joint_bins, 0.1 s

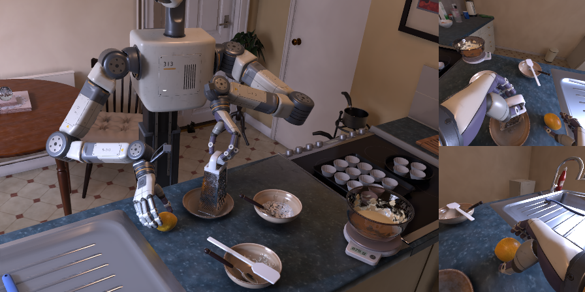R joints 12 37 -35 121 -8 -66 100, 549 -177 49, 50 41 -77, 77 -62 17, 80, tips 15 0 125, 21 94 126, 4 95 125, -13 95 122, -28 95 107. L joints 71 28 -73 130 31 -104 139, 494 11 215, 35 -54 -77, -77 -63 9, 28, tips 15 -28 124, 21 -69 125, 4 -71 125, -13 -71 122, -28 -73 110. Torso joints 782. Base. Camera 1665 -528 950, -79 37 -48, 38 92 8

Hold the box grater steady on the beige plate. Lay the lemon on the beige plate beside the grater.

128 127 128 127 127 129 128 212 128 128 128 128 128 128 128 128 128 128 128 128 128 128 128 128 128 128 128 128 128 128 85 128 128 128 128 128 128 128 128 128 128 128 128 128 128 128 128 128 128 128
